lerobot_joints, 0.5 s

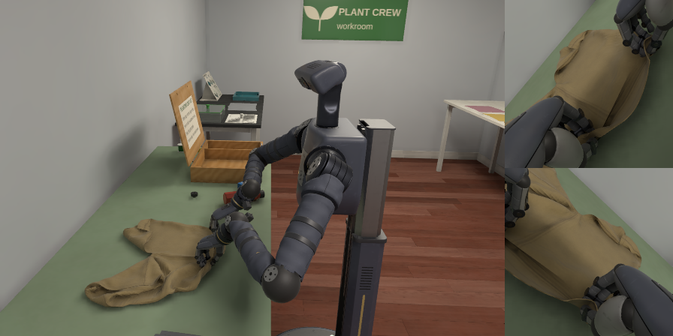R joints 50 42 -90 129 10 -84 86, 410 -95 820, 6 1 -100, 99 9 6, 0, tips 17 46 121, 21 59 125, 4 55 123, -13 55 122, -28 56 109. L joints 32 47 -65 126 22 -64 44, 422 98 821, 4 -2 -100, -86 51 -5, 0, tips 16 -45 120, 21 -60 125, 4 -59 124, -12 -57 122, -28 -58 109. Torso joints 696. Base. Camera 263 1288 1588, 2 -94 -33, -100 -3 2
{"right_j1.pos": 50.5, "right_j2.pos": 41.8, "right_j3.pos": -90.1, "right_j4.pos": 129.0, "right_j5.pos": 10.4, "right_j6.pos": -83.7, "right_j7.pos": 85.7, "right_grip.pos": 0, "right_thumb_x.pos": 16.5, "right_thumb_y.pos": 46.0, "right_thumb_z.pos": 120.6, "right_index_x.pos": 21.0, "right_index_y.pos": 58.8, "right_index_z.pos": 124.8, "right_middle_x.pos": 3.7, "right_middle_y.pos": 55.3, "right_middle_z.pos": 123.3, "right_ring_x.pos": -12.6, "right_ring_y.pos": 54.7, "right_ring_z.pos": 121.9, "right_little_x.pos": -28.0, "right_little_y.pos": 56.0, "right_little_z.pos": 108.9, "left_j1.pos": 32.5, "left_j2.pos": 46.6, "left_j3.pos": -64.7, "left_j4.pos": 126.1, "left_j5.pos": 22.3, "left_j6.pos": -64.0, "left_j7.pos": 43.6, "left_grip.pos": 0, "left_thumb_x.pos": 16.5, "left_thumb_y.pos": -44.7, "left_thumb_z.pos": 120.5, "left_index_x.pos": 20.6, "left_index_y.pos": -59.8, "left_index_z.pos": 125.0, "left_middle_x.pos": 3.8, "left_middle_y.pos": -58.7, "left_middle_z.pos": 123.9, "left_ring_x.pos": -12.2, "left_ring_y.pos": -56.7, "left_ring_z.pos": 121.8, "left_little_x.pos": -27.9, "left_little_y.pos": -58.0, "left_little_z.pos": 109.3, "t1.pos": 696.2, "forward.pos": 0.0, "left.pos": 0.0, "turn_left.pos": 0.0}

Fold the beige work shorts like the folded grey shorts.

{"right_j1.pos": 56.4, "right_j2.pos": 42.1, "right_j3.pos": -86.1, "right_j4.pos": 131.5, "right_j5.pos": 19.3, "right_j6.pos": -86.3, "right_j7.pos": 82.2, "right_grip.pos": 0, "right_thumb_x.pos": 17.7, "right_thumb_y.pos": 57.0, "right_thumb_z.pos": 115.5, "right_index_x.pos": 20.3, "right_index_y.pos": 47.9, "right_index_z.pos": 120.7, "right_middle_x.pos": 4.0, "right_middle_y.pos": 54.1, "right_middle_z.pos": 122.6, "right_ring_x.pos": -12.5, "right_ring_y.pos": 54.7, "right_ring_z.pos": 121.2, "right_little_x.pos": -28.0, "right_little_y.pos": 55.9, "right_little_z.pos": 108.9, "left_j1.pos": 41.1, "left_j2.pos": 46.8, "left_j3.pos": -61.2, "left_j4.pos": 129.6, "left_j5.pos": 33.0, "left_j6.pos": -71.4, "left_j7.pos": 42.3, "left_grip.pos": 1, "left_thumb_x.pos": 17.5, "left_thumb_y.pos": -55.8, "left_thumb_z.pos": 116.5, "left_index_x.pos": 20.6, "left_index_y.pos": -47.8, "left_index_z.pos": 121.0, "left_middle_x.pos": 3.8, "left_middle_y.pos": -54.7, "left_middle_z.pos": 122.9, "left_ring_x.pos": -12.2, "left_ring_y.pos": -55.0, "left_ring_z.pos": 121.8, "left_little_x.pos": -27.9, "left_little_y.pos": -56.2, "left_little_z.pos": 109.3, "t1.pos": 697.1, "forward.pos": 0.0, "left.pos": 0.0, "turn_left.pos": 0.0}
